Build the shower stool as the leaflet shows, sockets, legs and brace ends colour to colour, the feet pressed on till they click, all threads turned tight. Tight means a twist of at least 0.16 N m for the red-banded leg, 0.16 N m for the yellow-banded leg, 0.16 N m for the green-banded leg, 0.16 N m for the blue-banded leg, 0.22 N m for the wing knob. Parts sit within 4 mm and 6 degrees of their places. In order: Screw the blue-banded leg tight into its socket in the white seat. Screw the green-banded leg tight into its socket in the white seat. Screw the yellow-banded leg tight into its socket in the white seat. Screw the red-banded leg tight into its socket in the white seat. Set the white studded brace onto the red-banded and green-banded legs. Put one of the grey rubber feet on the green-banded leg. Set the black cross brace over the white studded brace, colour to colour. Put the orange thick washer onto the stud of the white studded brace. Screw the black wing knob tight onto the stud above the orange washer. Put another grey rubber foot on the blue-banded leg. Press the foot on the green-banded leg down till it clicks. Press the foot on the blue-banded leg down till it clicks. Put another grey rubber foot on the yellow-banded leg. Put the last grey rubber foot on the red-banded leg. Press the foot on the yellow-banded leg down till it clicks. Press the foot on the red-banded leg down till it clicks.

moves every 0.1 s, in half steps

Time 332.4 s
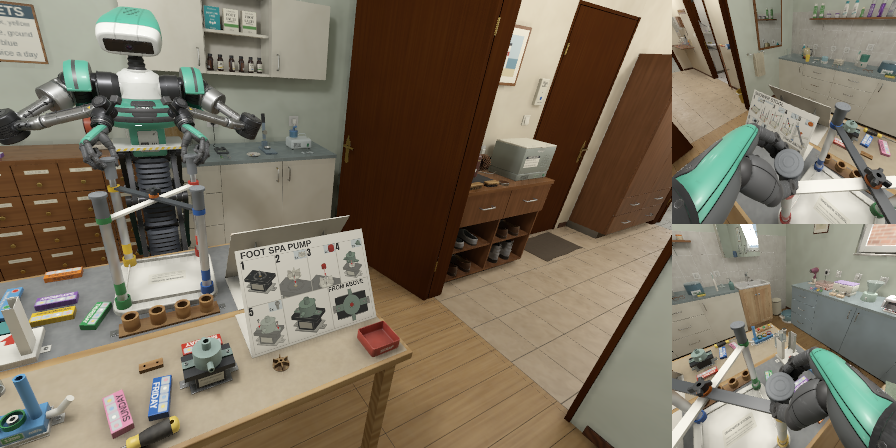C527 R324598511553581475457500410025t516526624i524566625m506566625r490543556l478541551e228580537 L382596538495581441400501509025t516475625i524435625m506435625r490457556l478458551e408581634

R500540500 L503532498
R500526500 L503532501499500498500
L503528501e501504509
L501518502
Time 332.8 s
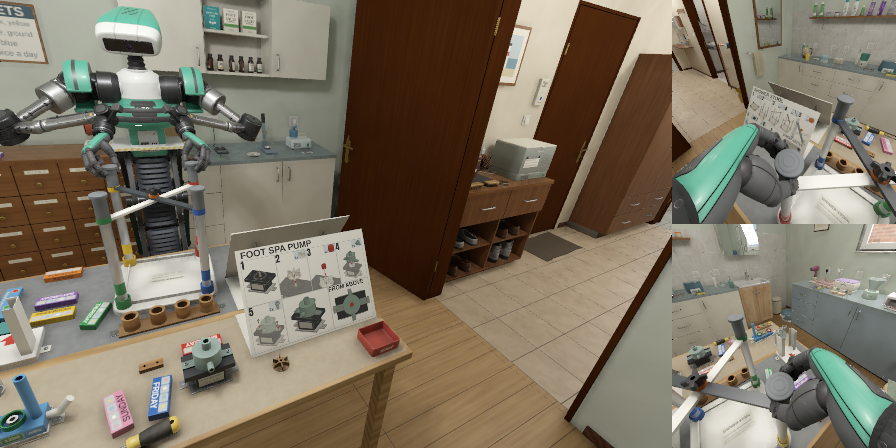C527 R324603511553581475457500410025t516526624i525566625m506567625r490543556l478541551e227581538 L382602538495581441400501510025t516475625i524435625m506435625r490457556l478458551e407583636

R500502500 L502506499
hold
Lt498479493m500508497
Rt499515496i498492498m500493498 Lt498484496i498508498m500506498
Rt500505499i499497499m500497499 Lt499495499i499503499m500502499
Rt500499500i500501500m500501500 Lt500501500i500499500m500499500
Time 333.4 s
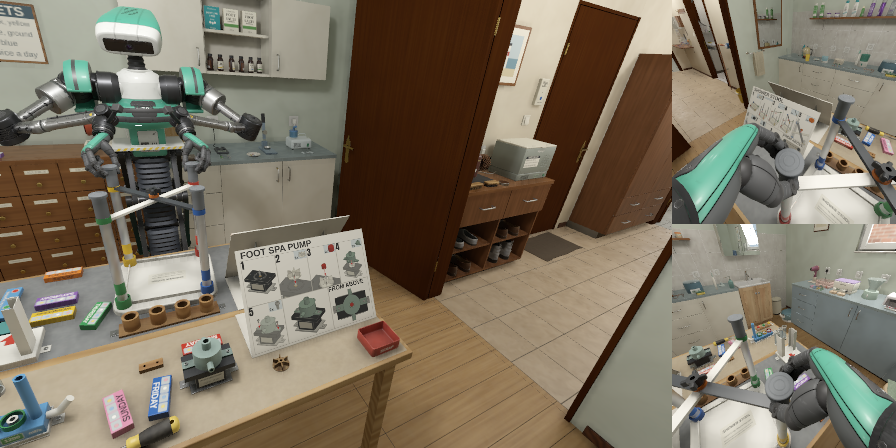C527 R324603511553581475457500410026t516525624i524566625m506567625r490543556l478541551e227581538 L382603538495580441400501509026t517476624i524434625m506435625r490457556l478458551e408583636

Rt500499500i500501500m500501500 Lt500501500m500499500
Rt500499500i500502500m500502500 Lt500501500i500498500m500498500
Rt500498500i500502500m500502500 Lt500502500i500498500m500497500
Rt499495500i500506500m500505500r500499501l500499501 Lt500505500i500494500m500493500r500501501l500501501
